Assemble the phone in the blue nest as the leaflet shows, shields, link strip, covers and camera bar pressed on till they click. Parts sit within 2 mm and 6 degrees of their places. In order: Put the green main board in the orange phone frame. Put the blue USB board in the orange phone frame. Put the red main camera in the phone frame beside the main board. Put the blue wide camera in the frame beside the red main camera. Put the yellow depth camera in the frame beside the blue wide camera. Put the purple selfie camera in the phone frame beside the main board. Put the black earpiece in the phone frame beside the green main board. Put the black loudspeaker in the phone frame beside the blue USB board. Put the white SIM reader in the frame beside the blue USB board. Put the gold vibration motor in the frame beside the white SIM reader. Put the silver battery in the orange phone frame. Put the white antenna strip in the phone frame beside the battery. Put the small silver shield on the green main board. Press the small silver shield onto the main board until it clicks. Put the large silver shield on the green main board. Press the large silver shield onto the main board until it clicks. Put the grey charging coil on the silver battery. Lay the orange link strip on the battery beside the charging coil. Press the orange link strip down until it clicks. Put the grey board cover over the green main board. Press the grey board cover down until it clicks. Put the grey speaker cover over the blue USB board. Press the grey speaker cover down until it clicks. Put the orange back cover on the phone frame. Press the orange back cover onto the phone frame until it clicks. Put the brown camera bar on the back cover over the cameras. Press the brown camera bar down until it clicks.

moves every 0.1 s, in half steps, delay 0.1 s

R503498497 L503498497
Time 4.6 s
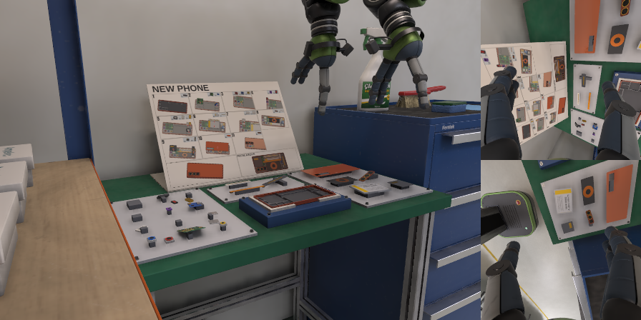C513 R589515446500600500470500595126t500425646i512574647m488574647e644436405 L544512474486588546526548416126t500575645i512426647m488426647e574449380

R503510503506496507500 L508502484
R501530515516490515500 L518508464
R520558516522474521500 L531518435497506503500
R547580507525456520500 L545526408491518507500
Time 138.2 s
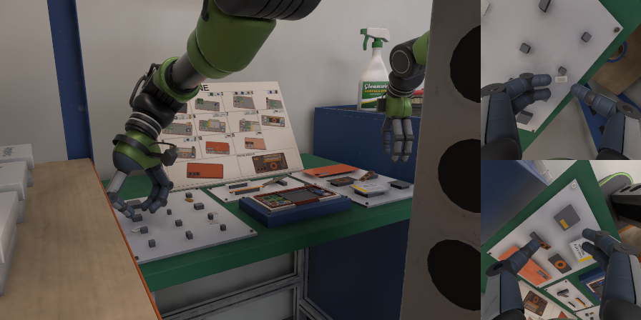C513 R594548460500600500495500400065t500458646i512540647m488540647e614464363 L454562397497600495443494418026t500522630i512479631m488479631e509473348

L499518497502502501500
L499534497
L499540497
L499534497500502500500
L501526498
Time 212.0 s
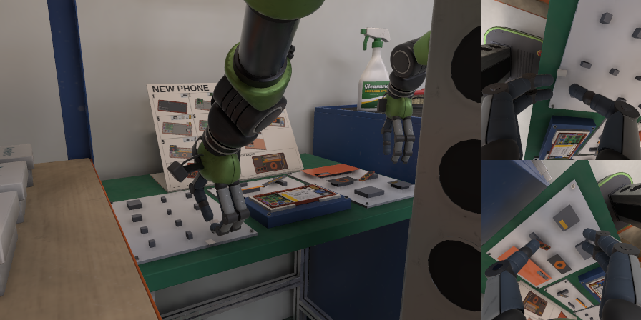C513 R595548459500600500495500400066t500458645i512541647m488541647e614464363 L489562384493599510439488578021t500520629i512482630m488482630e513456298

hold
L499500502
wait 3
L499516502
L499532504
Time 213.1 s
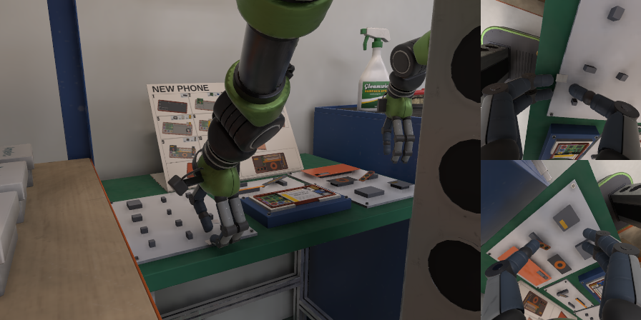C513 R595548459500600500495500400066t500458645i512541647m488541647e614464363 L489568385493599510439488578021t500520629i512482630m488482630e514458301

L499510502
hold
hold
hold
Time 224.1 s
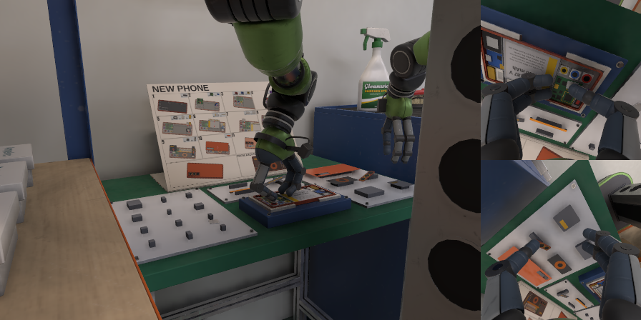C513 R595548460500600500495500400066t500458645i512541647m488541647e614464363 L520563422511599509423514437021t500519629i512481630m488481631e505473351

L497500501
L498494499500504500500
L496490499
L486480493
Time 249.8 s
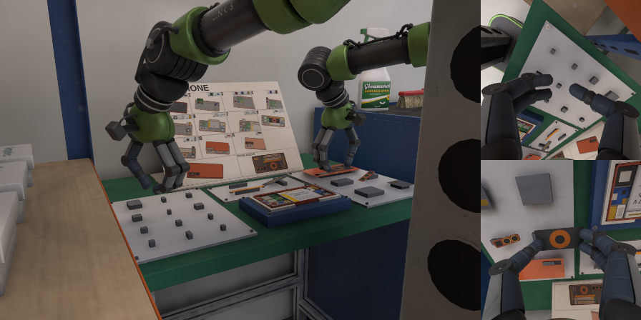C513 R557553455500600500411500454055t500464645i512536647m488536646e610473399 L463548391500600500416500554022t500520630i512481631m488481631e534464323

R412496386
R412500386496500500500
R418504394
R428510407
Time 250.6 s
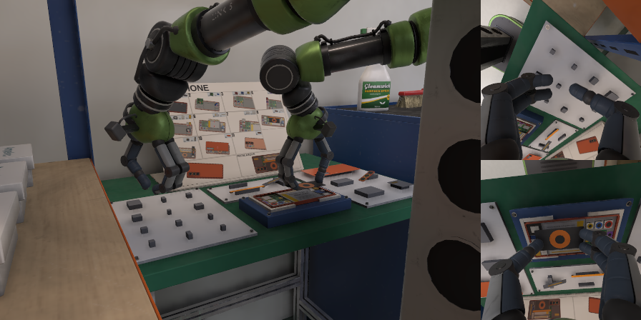C513 R534554425499600499411499453055t500464645i512536647m488536646e601473404 L463548391500600500416500554022t500520630i512481631m488481631e534464323

R498514495
R501510498
hold
hold
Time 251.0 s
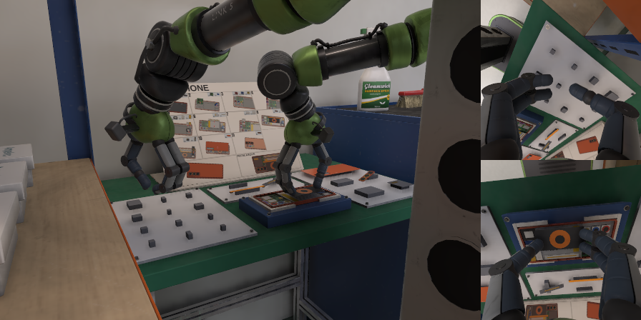C513 R533557424499600498411498454055t500464645i512536647m488536646e599473404 L463548391500600500416500554022t500520630i512481631m488481631e534464322

hold
R501506498500498500500
R503510499
R503514499
R503512499
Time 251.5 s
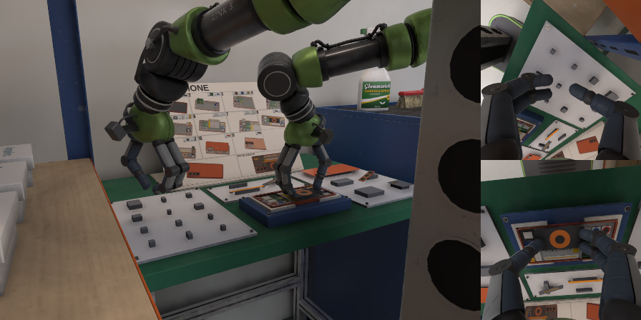C513 R533557424499600498412498453055t500464645i512536647m488536646e599473404 L463548391500600500416500554022t500520630i512481631m488481631e534464322

R501508498
R501506498
hold
hold
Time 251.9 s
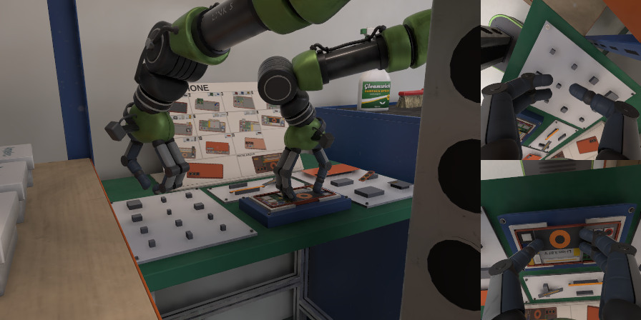C513 R533559423499600498412498453055t500464645i512536647m488536646e598473404 L463548391500600500416500554022t500520630i512481631m488481631e534464322

hold
Rt500503500i500498500m500498500
Rt500499500i500501500m500501500
Rt500496500i500503500m500503500
Rt500495500i500504500m500504500
Rt500495500i500505500m500505500
Rt500495500i500503500
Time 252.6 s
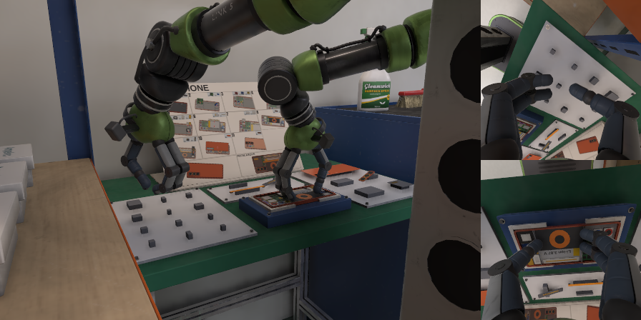C513 R533559423499600498412498453059t500462645i512538647m488538646e598473404 L463548391500600500416500554022t500520630i512481631m488481631e534464323

Rt500495500i500501500m500501500
Rt500494500
R504498501
R504496501
R506488502t500494500
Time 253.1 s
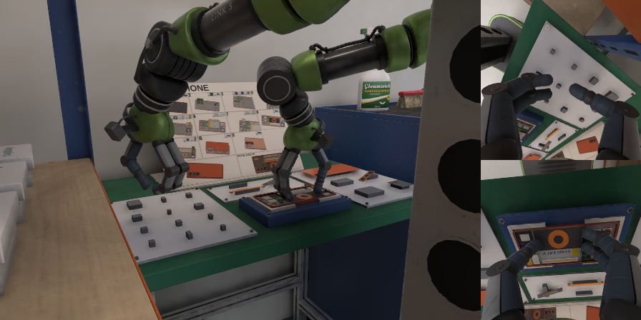C513 R533559423499600498412498453063t500460645i512540647m488540646e598473404 L463548391500600500416500554022t500520630i512481631m488481631e534464322

R506480500
R503474499t500500501
R501472498t500503500
R500478500
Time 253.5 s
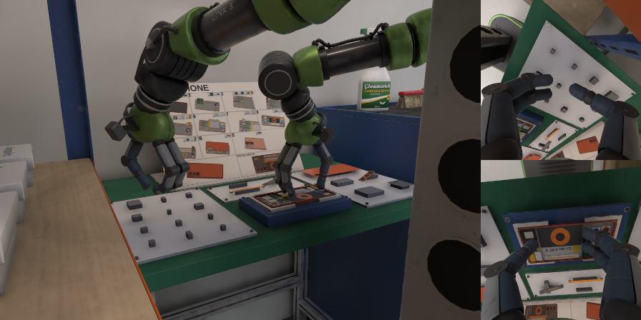C513 R533556424499600498412498453068t500456646i512540647m488540646e599473404 L463548391500600500416500554022t500520630i512481631m488481631e534464323

R500484500
Rt500501500
hold
hold
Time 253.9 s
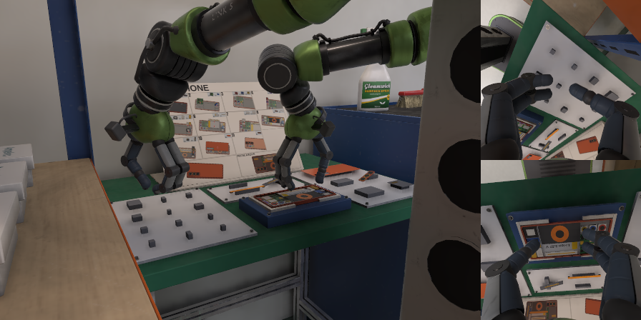C513 R533554424499600498412498453065t500458645i512540647m488540646e600473404 L463548391500600500416500554022t500520630i512481631m488481631e534464323

hold
R484498485497490503500
R470498472496480505500
R457500460492464510500
R455502460489452513500
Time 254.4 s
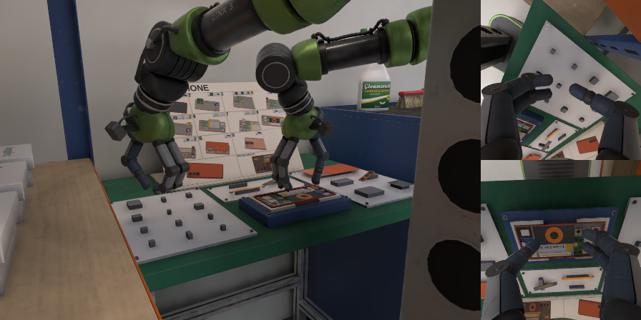C513 R530553421498600496415496447065t500458645i512540647m488540646e599473404 L463548391500600500416500554022t500520630i512481631m488481631e534464322

R459502466488450515500
R466502470490456515500
R463506467493464512500
R459512461496472511500
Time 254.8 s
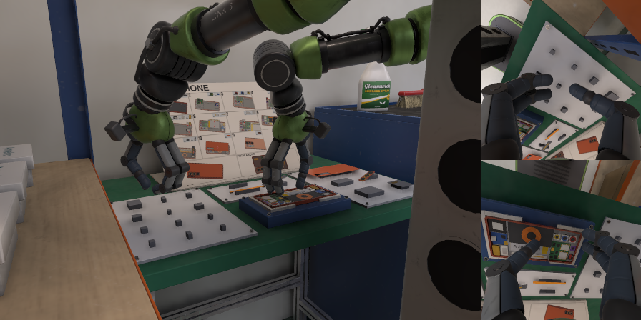C513 R523554415492599489432487427065t500458645i512540647m488540646e599473404 L463548391500600500416500554022t500520630i512481631m488481631e534464323

R465516468497482507500
R479518482
R494514493
hold
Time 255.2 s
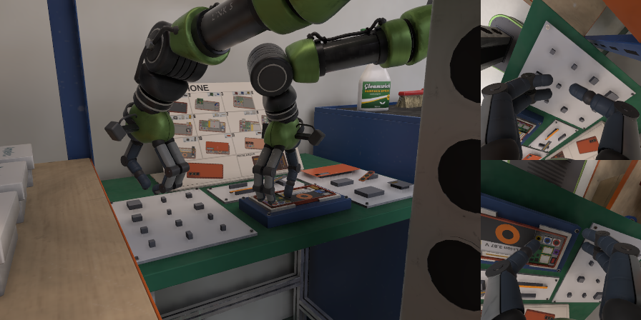C513 R518556411490599486441483421065t500458645i512540647m488540646e596473403 L463548391500600500416500554022t500520630i512481631m488481631e534464322

R504504501
hold
R506502502
R507500503
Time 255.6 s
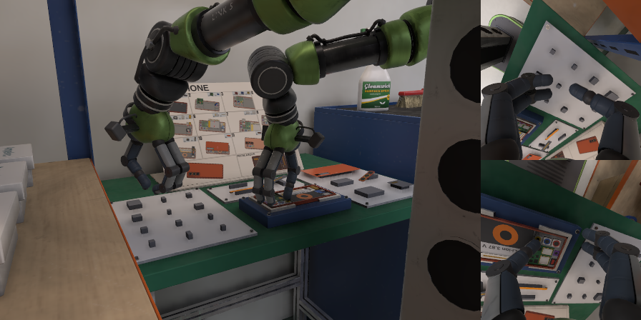C513 R518557411489598486441483421064t500459645i512540647m488540646e596473403 L463548391500600500416500554022t500520630i512481631m488481631e534464323

hold
Rt500498500
R504496500
R504490500t500496500
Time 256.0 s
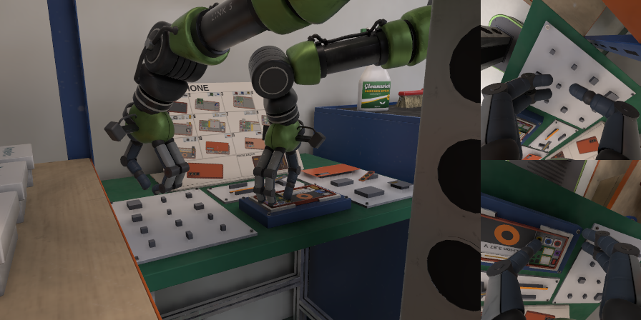C513 R519557411489598486441483421062t500461645i512540647m488540646e596473403 L463548391500600500416500554022t500520630i512481631m488481631e534464323

R503480499
R501472498t500499500
R500472500t500501500
R502476501
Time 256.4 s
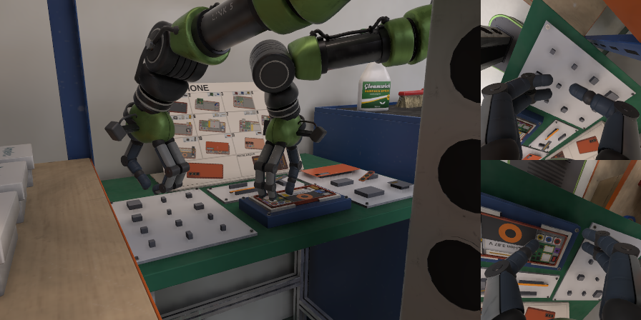C513 R519554411489598486441483421066t500457645i512540647m488540646e597473403 L463548391500600500416500554022t500520630i512481631m488481631e534464323

hold
R501492498
R501496498
hold
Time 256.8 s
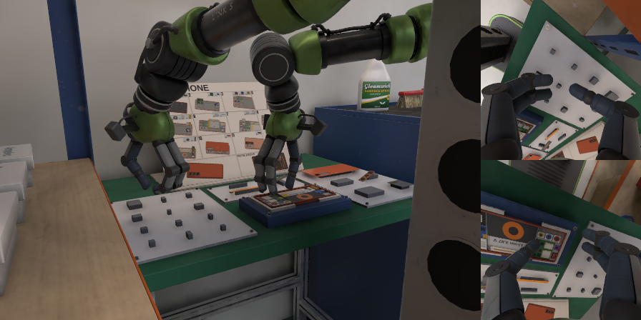C513 R519552411490598486441483421065t500458645i512540647m488540646e598473403 L463548391500600500416500554022t500520630i512481631m488481631e534464323

hold
hold
R492504521500502500500t500492500i500508500m500508500
R483508545501506498500
R469510576505524493500
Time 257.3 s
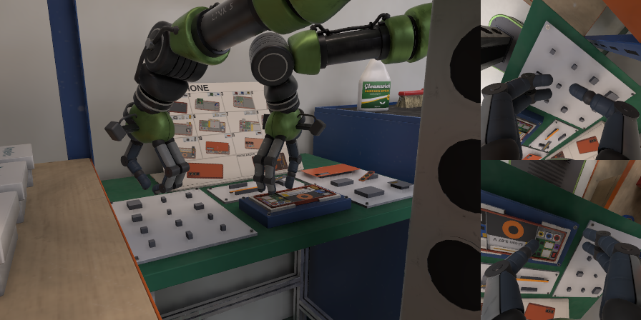C513 R518552412489598486440483422071t500455645i512544647m488543646e598473403 L463548391500600500416500554022t500520630i512481631m488481631e534464322

R461508599511544489500
R453504615516566487500
R450502622518578485500
R453500619517570489500
